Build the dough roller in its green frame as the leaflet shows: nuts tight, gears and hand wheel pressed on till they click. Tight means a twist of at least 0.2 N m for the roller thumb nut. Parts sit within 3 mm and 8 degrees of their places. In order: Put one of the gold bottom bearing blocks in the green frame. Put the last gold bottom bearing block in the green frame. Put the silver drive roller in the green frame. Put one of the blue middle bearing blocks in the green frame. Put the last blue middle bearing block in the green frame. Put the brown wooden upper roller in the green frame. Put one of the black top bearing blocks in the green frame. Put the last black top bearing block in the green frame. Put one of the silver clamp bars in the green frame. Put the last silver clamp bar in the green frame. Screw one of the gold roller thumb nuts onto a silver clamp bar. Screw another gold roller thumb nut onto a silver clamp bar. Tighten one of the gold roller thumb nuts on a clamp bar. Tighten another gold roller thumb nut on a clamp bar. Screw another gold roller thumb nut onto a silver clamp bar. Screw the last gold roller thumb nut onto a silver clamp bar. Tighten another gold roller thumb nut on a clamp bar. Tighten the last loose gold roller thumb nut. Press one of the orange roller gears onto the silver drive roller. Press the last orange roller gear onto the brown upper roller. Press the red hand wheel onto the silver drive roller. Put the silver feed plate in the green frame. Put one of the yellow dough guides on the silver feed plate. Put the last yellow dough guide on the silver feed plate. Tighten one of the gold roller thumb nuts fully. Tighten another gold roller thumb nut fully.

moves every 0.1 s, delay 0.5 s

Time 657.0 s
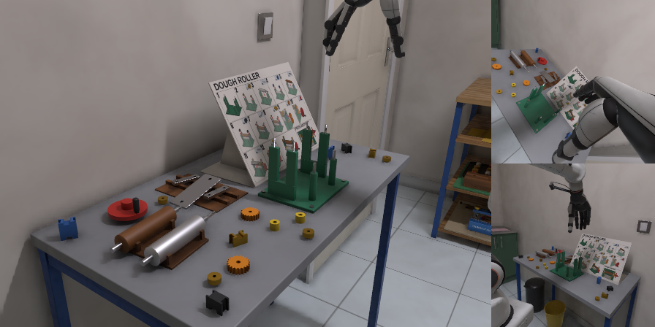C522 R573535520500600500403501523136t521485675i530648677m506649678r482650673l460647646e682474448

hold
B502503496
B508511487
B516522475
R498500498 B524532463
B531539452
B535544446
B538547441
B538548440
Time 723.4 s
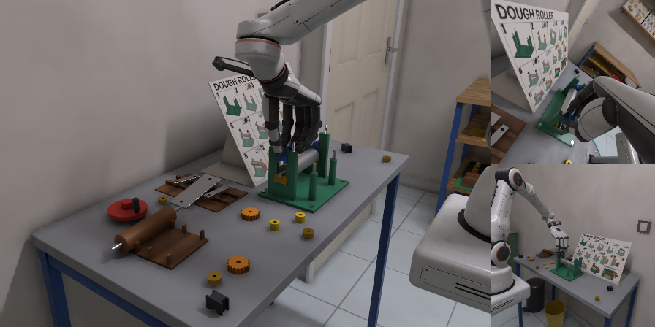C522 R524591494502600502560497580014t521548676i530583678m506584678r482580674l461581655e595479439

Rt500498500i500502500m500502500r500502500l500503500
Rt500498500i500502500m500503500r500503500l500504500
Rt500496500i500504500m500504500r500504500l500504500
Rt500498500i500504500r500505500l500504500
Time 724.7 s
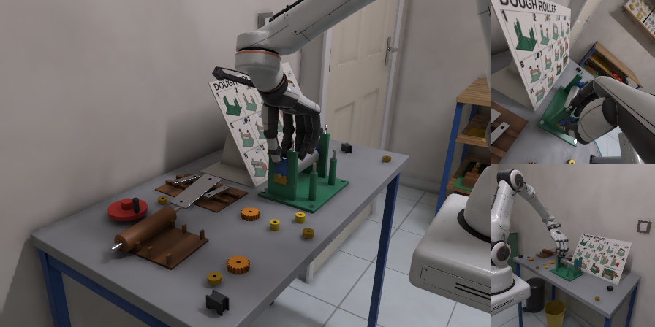C522 R524590494502600502560497580028t521542676i530592678m506591678r482592672l461595655e596479439

R470484490500481500500
R471485491500481500500
R470487490500481501500
R471490488500481501500
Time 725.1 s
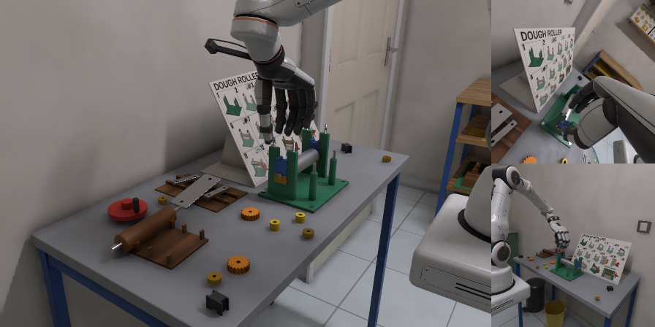C522 R516576492503600503545496589050t521531676i530602678m506602678r482603672l461606655e599478437

R471494486500481501500
R472500485499482501500
R472505483499482501500
R473510481499481502500
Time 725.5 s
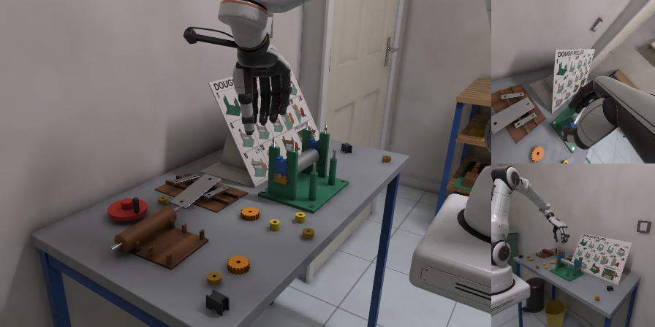C522 R502570488503600504518496598050t521531676i530602678m506602678r482603672l461606655e597478435

R473515478499481502500
R474520477499481501500
R473523476499481501500
R474524476498481502500
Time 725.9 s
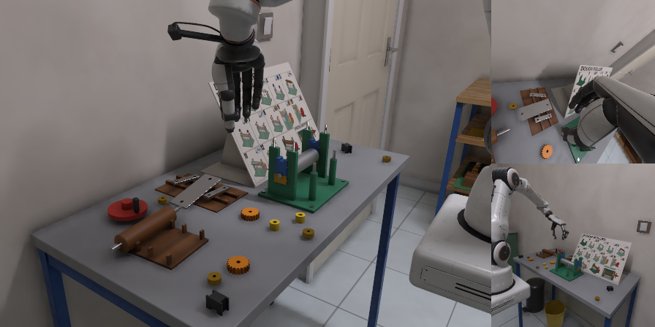C522 R489569482503600504490497599050t521531676i530602678m506602678r482603672l461606655e595479435

R474525476498481502500
R474524476498482502500
R474524475498481502500
R474524475499481502500
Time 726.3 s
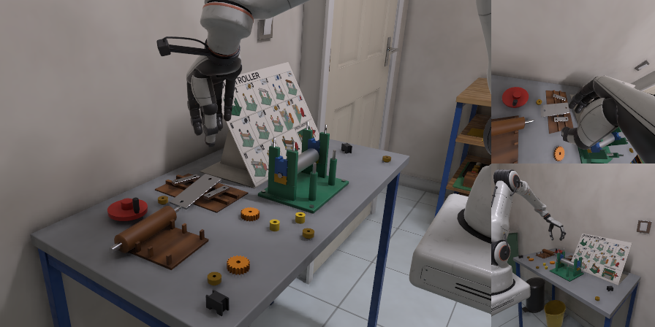C522 R477576472503600504462498593050t521531676i530602678m506602678r482603672l461606655e590481433

R474524476499481502500
R475523477498482501500
R481518482498486501500
R487511488498491502500
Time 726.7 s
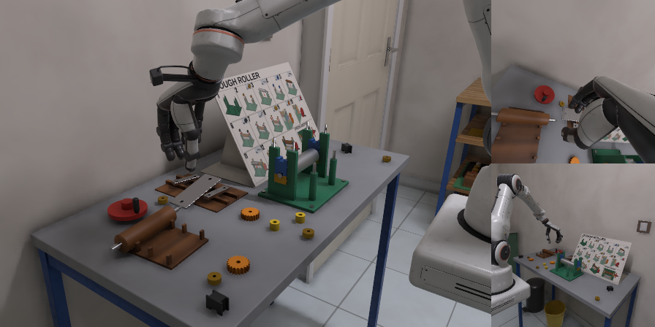C522 R464587461502600502438499578050t521531676i530603678m506602678r482603672l461606655e583484433

R493505493499495502500
R498502497499498502500
R500501499
hold
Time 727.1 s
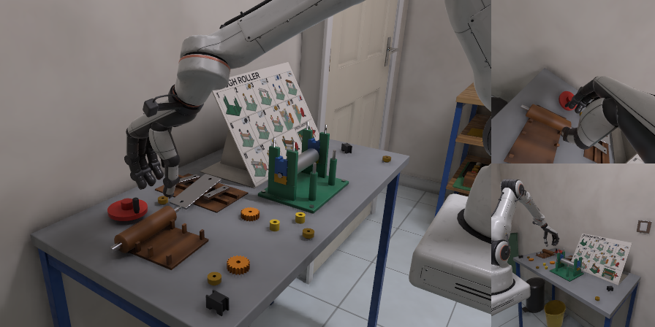C522 R453597451502600501419501558050t521531676i530603678m506602678r482603672l461606655e575489432

hold
R502499500500500500500
hold
hold
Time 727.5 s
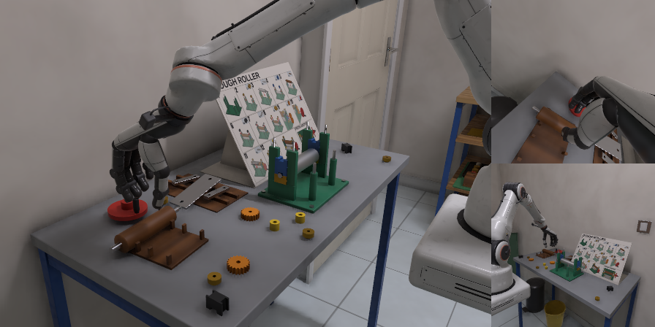C522 R450600448500600500415500552050t521531676i530602678m506602678r482603672l461606655e574490433

R500505498
R499511495
R498519492
R498522491
R499523493
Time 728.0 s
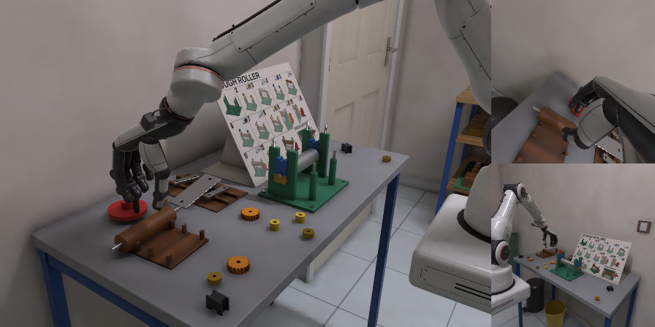C522 R450600448500600500415500552050t521531676i530602678m506602678r482603672l461606655e574490433

R500519496
R501515498500499501500
R501512499t500503500i500497500m500497500r500497500l500498500
R501507500t500509500i500492500m500491500r500492500l500493500
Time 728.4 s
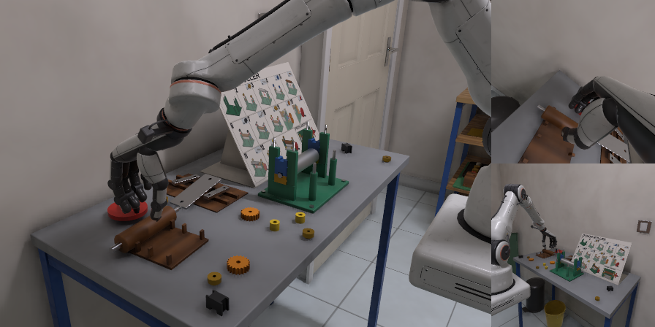C522 R448608445501600500415500552050t521531676i530602678m506602678r482603672l461606655e570493431

R501503501t500501500i500499500m500499500r500494500
Rt501509498i499496499m500498499r500495500l500494500
Rt502522495i499489497m500495498
Rt503535489i499481495m500490497r500496500l500496500
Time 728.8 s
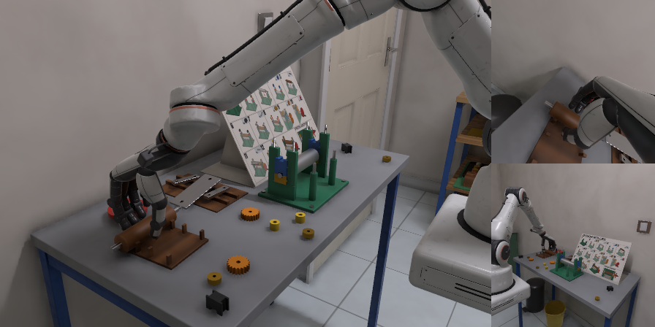C522 R448616444500600500414500552049t521532676i530602678m506601678r482602672l461606655e567496431

Rt503533489i500482495m500490497r501494498
Ri500481495m500490497
Rr501494498
Ri499481495
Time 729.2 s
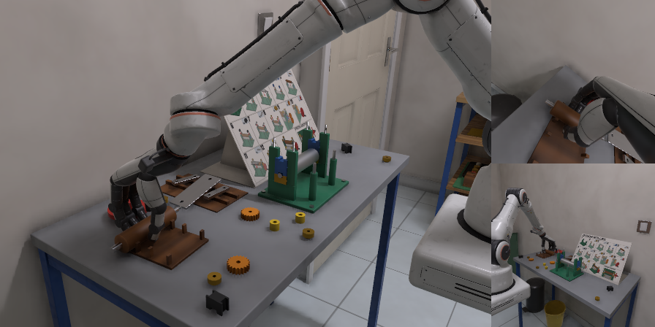C522 R448617444500600500414500552035t522540675i530596677m506597677r482596673l461598656e566496431

Rr500495499
hold
hold
R501498500
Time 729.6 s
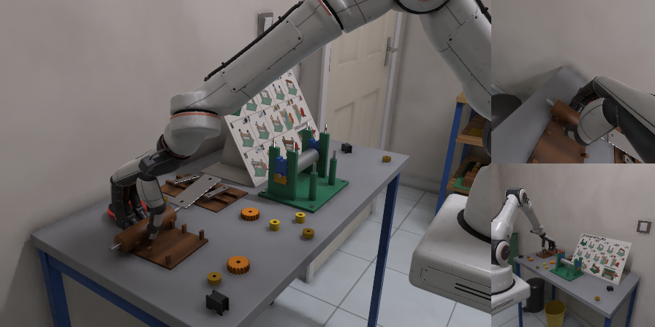C522 R448617444500600500414500551033t522542675i530596678m506596677r482595672l461595656e566496431

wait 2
R501488501
R502478501
R506467504499501500500t501531489
R513463508499501498500
R524464516498501497500
R534471523498501495500
R540476527497501495500
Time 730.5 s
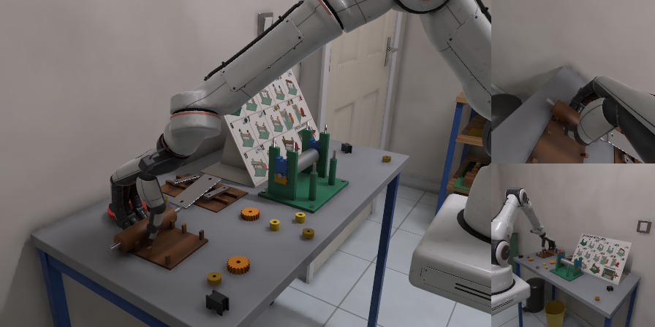C522 R448614444500600500414500551033t523542675i530596678m505596678r482595673l461595656e568495431

R541477528497501494500t500530490
R541478529497502494500
R541478528497502494500
R541478528497502494500
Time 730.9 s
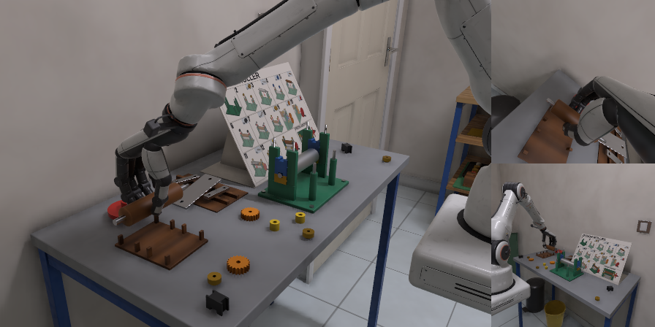C522 R455600449502600498415503553033t523542675i530596678m505596678r482595673l461595656e579487434

R540478528497501494500
R541478528497501494500
R542478528497502493500
R541478528497502493500t499529490i500482495m501491497
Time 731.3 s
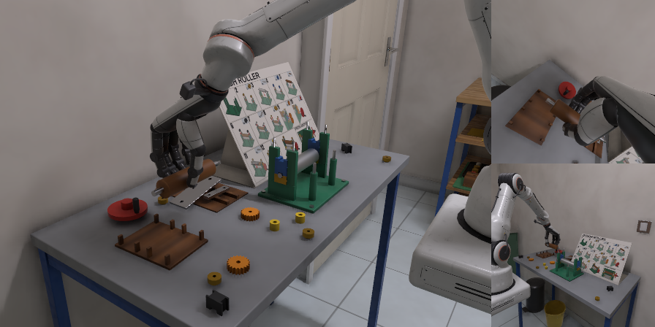C522 R473591460509599493417511555033t523542676i530596678m505596678r482595673l461595656e593480437

R541478528497502494500
R541478528498501494500
R541479528498501493500
R541484531497501493500
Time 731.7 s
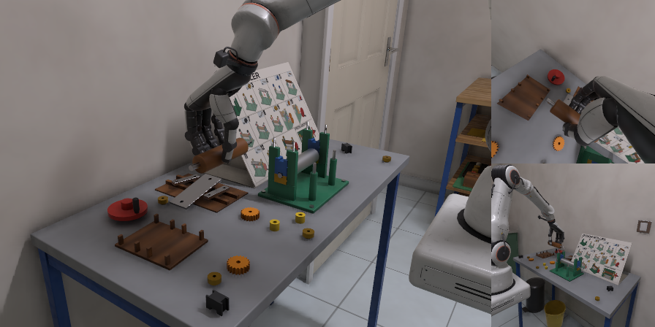C522 R490582472516598488419520556033t523542676i530596678m505596678r482595673l461595656e604476438

R540492533496501492500
R536505535495500492500
R532517536494499491500
R528525534494499491500
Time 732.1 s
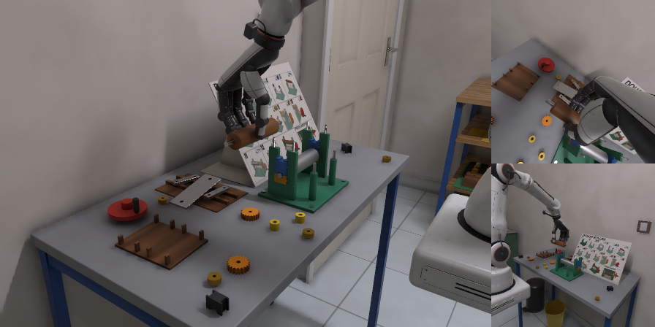C522 R508573483523596484422528556033t522542676i530596678m506596678r482595673l461595656e614474437

R523527530495499492500
R516523520497499495500
R508517509
R503509502501499499500
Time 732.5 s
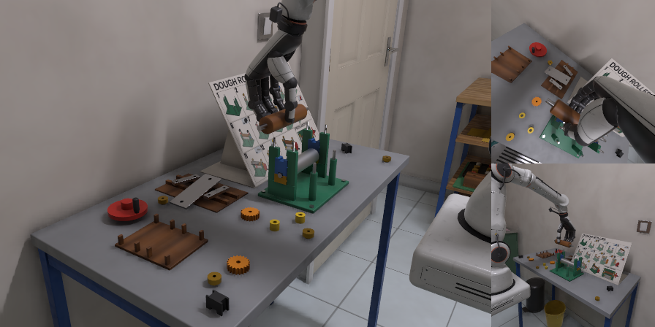C522 R525572496532592477426539555033t522542676i530596678m506596678r482595673l461595656e613474441

R501504500
hold
R501499500
hold
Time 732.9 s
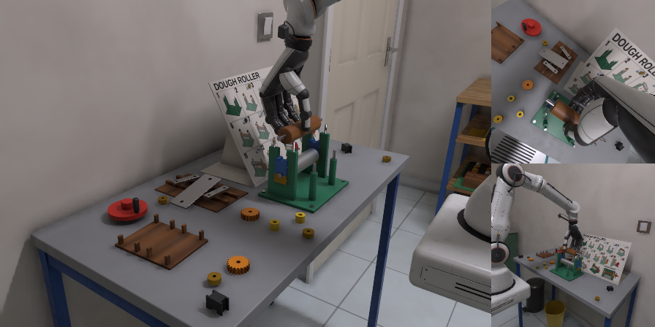C522 R534583507540587470429550550033t522542676i530596678m506596678r482595673l461595656e607477448

hold
hold
hold
hold
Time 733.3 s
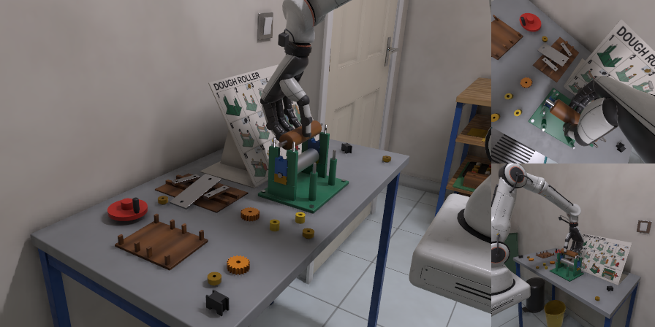C522 R534585507541587471429550550033t522542676i530596678m506596678r482595673l461595656e607477449

R501499499
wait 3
R501504500500499500500
R501509500500498500500
R501514500
R501516500
R501514500
R501510500t499522494i499487497m500493498r501496499
R501505499t499508498i500495499m500498499r500499500
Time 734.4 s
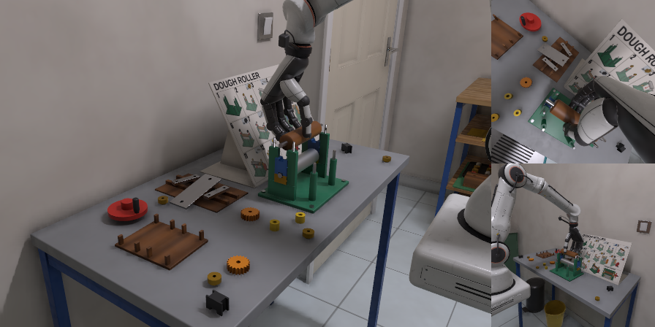C522 R534587507541587471429550549033t522542676i530596678m506596678r482595673l461595656e606477449

R501502499t500499500i500501500m500501500r500501500l500501500
Rt500499500i500501500m500501500r500501500l500502500
Rt500499500i500502500m500502500r500502500l500503500
Rt500499500i500502500m500502500r500503500l500503500
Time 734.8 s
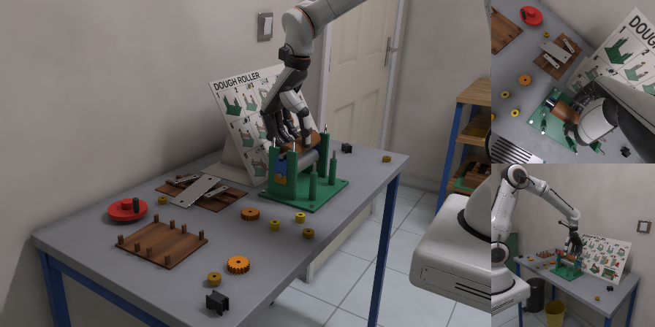C522 R534593507541586471429550548033t522542676i530596678m506596678r482595673l461595656e604478451

Rt500497500i500504500m500504500r500504500l500504500
Rt500496500i500503500m500502500
Rt500495500i500501500r500503500l500504500
Ri500499500l500505500
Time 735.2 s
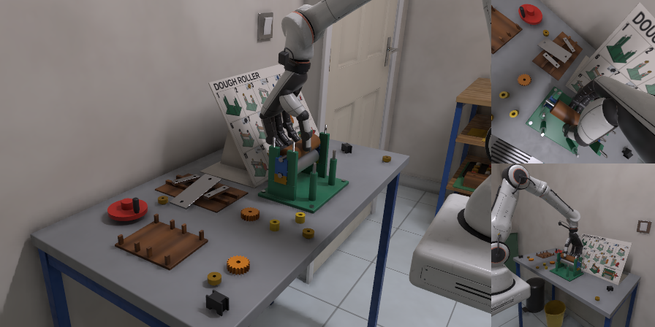C522 R534595507541586472429550549037t522539676i530598678m506598678r482597673l461596656e604478451

R500496500t499503501i500496500m500496500r500494500l500495500
R499488501500501501500t499503501i500491500m500495500r500494500l500495500
R493481503502503502500t500504500i500496500m500495500r500494499
R479481509506507502500t500505500i500501500m500500499r500495499l500496499
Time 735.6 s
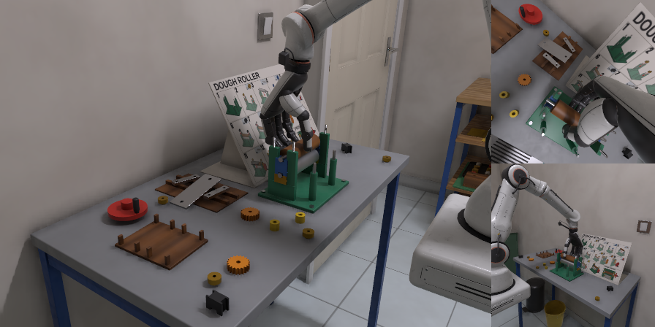C522 R534595507541587472428550549043t522537676i530602678m506601678r482601673l461600656e604478451

R465483512509511503500m500502500r500496500
R460487510510513504500
R462490502510515504500t500504499i500494499m500496500
R466493489510516503500t500501500i500498500m500499500
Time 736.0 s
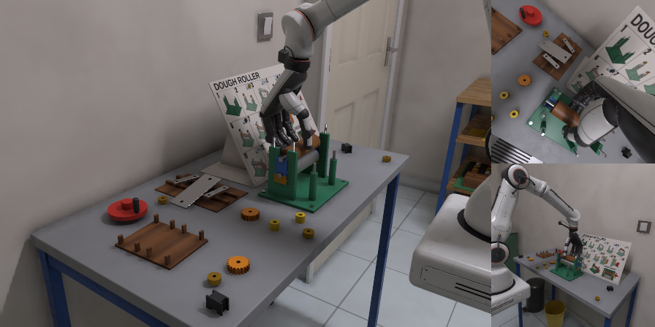C522 R533592508540587471429549550040t521537677i530597678m506598678r482597673l461598656e605478450

R472497474509516502500i500495500m500495500
R480501460507515501500i500496500m500495500
R485503452506515501500t500503500i500498500m500499500
R486504449505515500500t501515496i499493498m500497499
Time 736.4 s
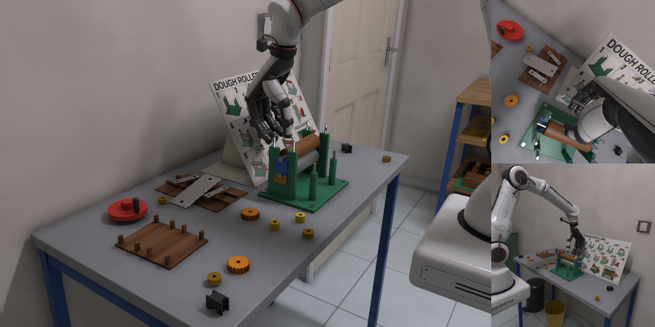C522 R518586512532592477437539567036t521541677i530599678m506598678r482592673l461595655e600479450

R487504448504515500500t500499500i500499500m500499500
R487505448504515500500
R488505448504515500500
R489505448503516499500
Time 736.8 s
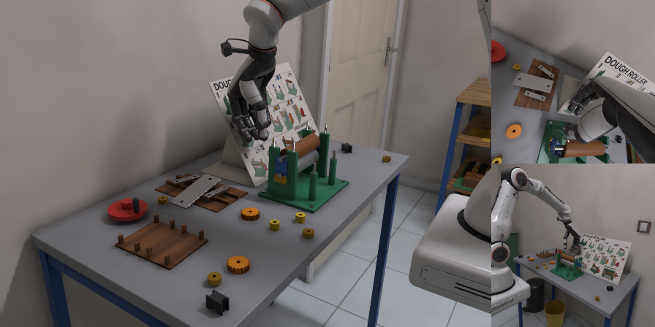C522 R506585500525595481455529584029t521542677i530593678m506592678r482592673l461595655e598479444

R491507448503516499500
R492508448503515500500
R494509447503515501500
R496510447503516501500
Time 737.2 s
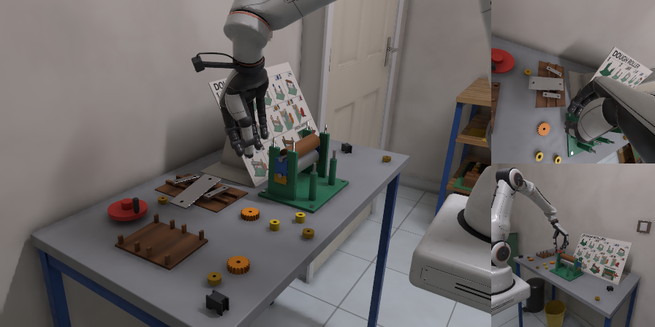C522 R500587478520597484476521595026t521543676i530591678m506591678r482592673l461595655e593479437

R498512447503516502500
R500513448503515502500
R501513448502515502500
R501513448502516502500
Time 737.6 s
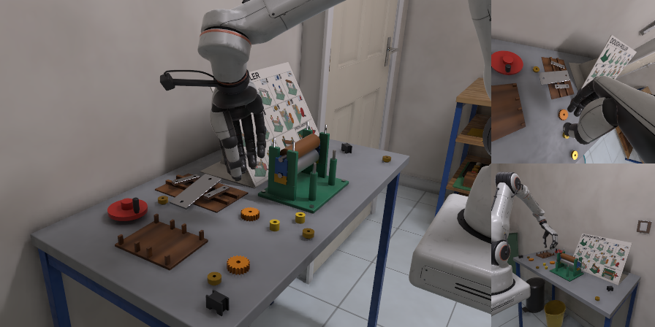C522 R495590456516598487499514599028t521542677i530591678m506591678r482592673l461595655e585483430

R502513448503516502500
R502513447503516502500
R501513447503516502500
R501513450502515502500
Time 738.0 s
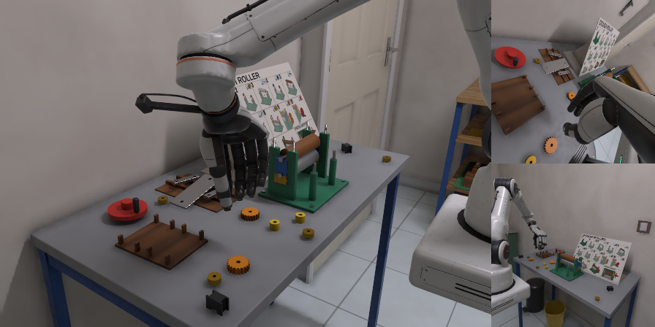C522 R493595433509599491522507597028t521542677i530591678m506591678r482592673l461595655e578488421

R501512457501513502500
R501508469501509502500
R501505481500505501500
R501502491
